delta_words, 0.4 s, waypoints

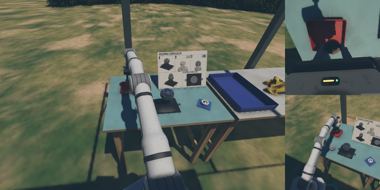R -85 570 852, 0 100 4, 99 -1 11, 49. Camera 668, 0 65 76, 100 0 0

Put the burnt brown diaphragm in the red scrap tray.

R left 1 down 26 away 1 tipaway 0 close 4
